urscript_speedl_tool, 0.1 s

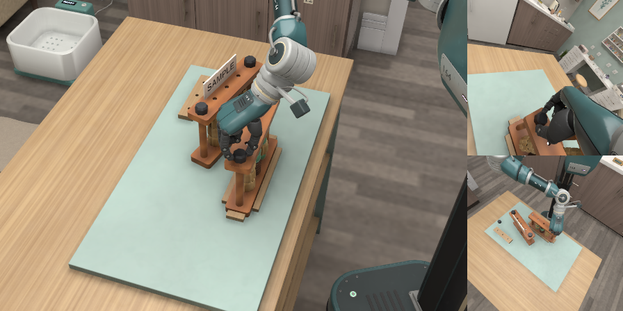R 9 871 845, 0 100 0, -96 0 -29, 14, tips 15 26 125, 16 64 126, 7 45 69, -10 42 61, -22 41 56. Base. Camera 1064, 0 72 69, 100 0 0

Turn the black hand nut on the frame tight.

speedl(in_tool([0.000, 0.000, 0.000, 0.00, 0.00, 0.00]), a=5)
rq_move(202)
set_thumb([-0.014, 0.005, 0.000])
set_index([0.014, -0.004, 0.000])
set_middle([0.000, 0.000, 0.000])
set_ring([0.000, 0.000, 0.000])
set_little([0.000, 0.000, 0.000])
set_base([0.000, 0.000, 0.00])
